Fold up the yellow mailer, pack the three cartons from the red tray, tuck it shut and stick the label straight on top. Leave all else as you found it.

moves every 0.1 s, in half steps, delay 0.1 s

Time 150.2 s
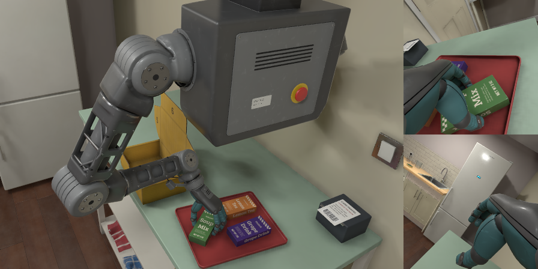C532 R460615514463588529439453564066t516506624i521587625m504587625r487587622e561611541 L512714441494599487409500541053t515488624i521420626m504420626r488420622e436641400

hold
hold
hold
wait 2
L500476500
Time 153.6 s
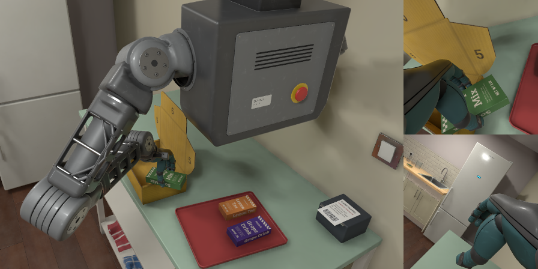C532 R460615514463588529439453564066t516506624i521587625m504587625r487587622e561611541 L478691477514599497478500403053t515488625i520421625m504420626r488420622e438629370

L482500540499460502500
L483500541500460500500
L482500540502460501500
L482500538502460501500
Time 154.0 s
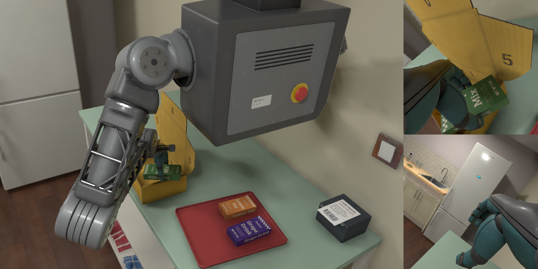C532 R460615514463588529439453564066t516506624i521587625m504587625r487587622e561611541 L474691484514599500503500400053t515488625i520421625m504420626r488420622e453636371

L482500538500462500500
L482500540500462500500
L481500542499460502500
L484500539499460502500
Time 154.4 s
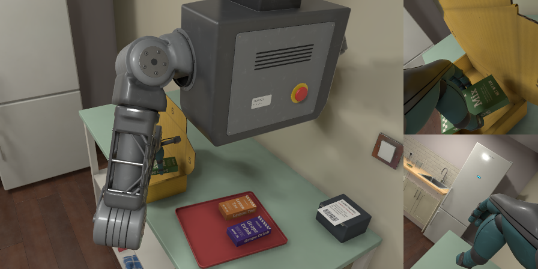C532 R460615514463588529439453564066t516506624i521587625m504587625r487587622e561611541 L470692493513599504534499406053t515488625i520421625m504420626r488420622e468642377

L485500537500464500500e556520538
L491500522500478500500e525512523
hold
L500500500
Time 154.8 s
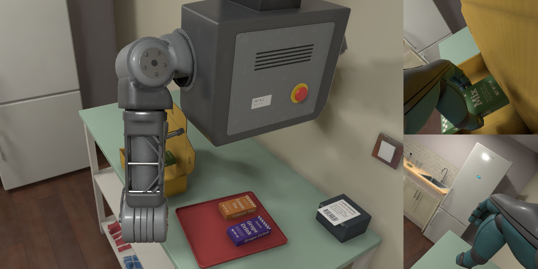C532 R460615514463588529439453564066t516506624i521587625m504587625r487587622e561611541 L469692497513599506547499412053t515488625i520421625m504420626r488420622e476645382

Lt501494500i500504500
hold
hold
L497520503
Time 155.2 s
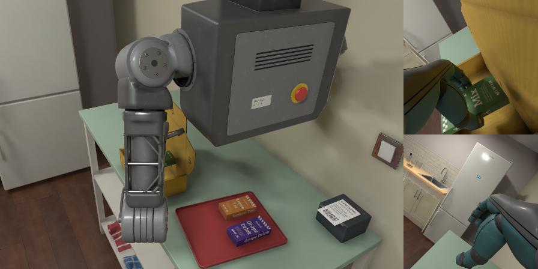C532 R460615514463588529439453564066t516506624i521587625m504587625r487587622e561611541 L469692497513599506546500411053t516488625i521421626m504420626r488420622e476645382

L494544504
L497564503
L500572500e490502504
L500568500e483502506
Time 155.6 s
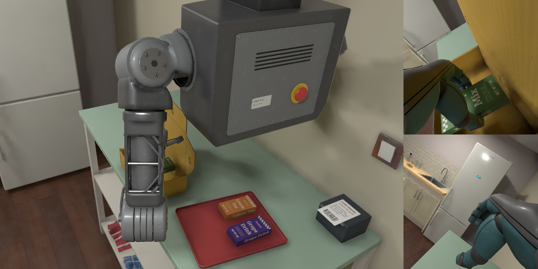C532 R460615514463588529439453564066t516506624i521587625m504587625r487587622e561611541 L468704498513599506546499411053t516488625i521421626m504420626r488420622e475646383

L498556499e478502506
L499542502e487502506
L500530500t500495500i500503500e494502504
L500516500t500498500i500501500m500501500e499502502
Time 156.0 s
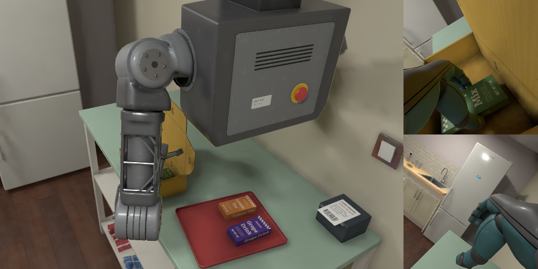C532 R460615514463588529439453564066t516506624i521587625m504587625r487587622e561611541 L468713498513599506546499411053t516488625i521420626m504420626r488420622e472646385

Lt500501500i500499500m500499500r500499500
Lt500503500i500497500m500496500r500496500
Lt500505500i500495500m500494500r500494500
Lt500509500i500490500m500491500r500491500
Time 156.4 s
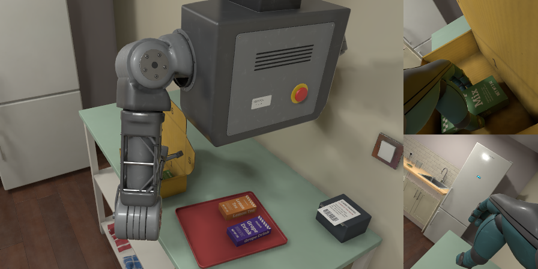C532 R460615514463588529439453564066t516506624i521587625m504587625r487587622e561611541 L468714498512599506546500411061t516492625i521416626m504415626r488416622e472646385

Lt500505500i500492500
Li500496500m500496500
hold
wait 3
L500496500
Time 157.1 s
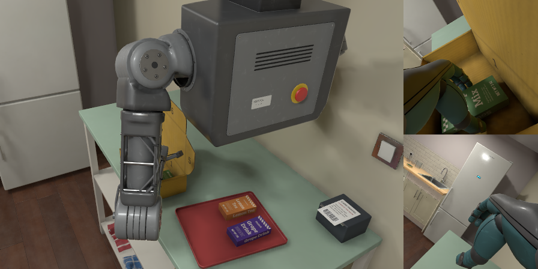C532 R460615514463588529439453564066t516506624i521587625m504587625r487587622e561611541 L468714498513599506546500411071t515496625i521411626m504410626r488410622e472646385

L500476500
L500452500
L500424500
L502408494
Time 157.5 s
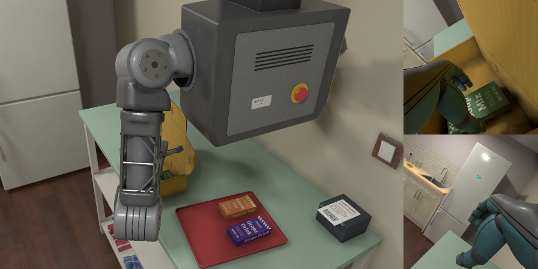C532 R460615514463588529439453564066t516506624i521587625m504587625r487587622e561611541 L468702498512599506546500411071t515496625i521411626m504410626r488410622e471646383

L513416468
L526440437
L534472410500500500500e511452414
L538492401e513440404
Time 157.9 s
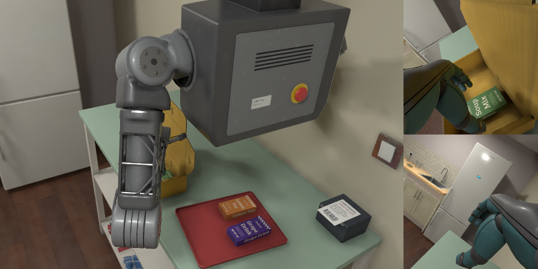C532 R460615514463588529439453564066t516506624i521587625m504587625r487587622e561611541 L473691484512599506546500411071t515496625i521411626m504410626r488410622e473640371

L540502395
L544502397t500504500i500496500m500496500r500496500
L554504403
L567508415
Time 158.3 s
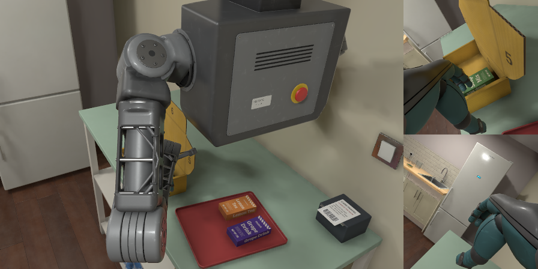C532 R460615514463588529439453564066t516506624i521587625m504587625r487587622e561611541 L481692466512599507546500411076t515499625i521408626m504407626r488407622e479624353

L582512430e557432454
L593514445e539452473
L603516460e516476487
L606516467e501496498
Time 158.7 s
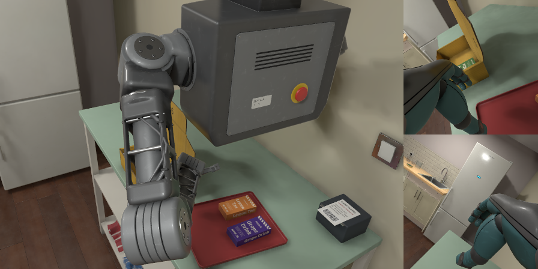C532 R460615514463588529439453564066t516506624i521587625m504587625r487587622e561611541 L500694454512599507547500412079t515500625i521407626m504406626r488406622e487614346

L607516470500502500500e491510505
L605516469e487522512
L604516471e484534519
L606516472e486542529
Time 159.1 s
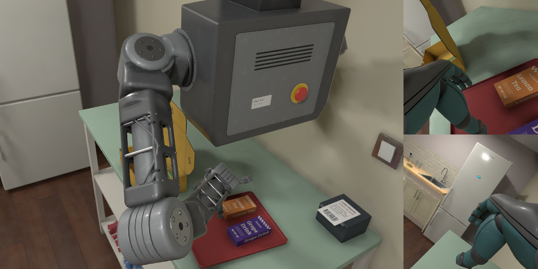C532 R460615514463588529439453564066t516506624i521587625m504587625r487587622e561611541 L522697448512599507546500411079t515500625i521407626m504406626r488406622e485617348

L604516471e495544535
L600516471e518530529
L583514477e534514518
L563510482e534504512
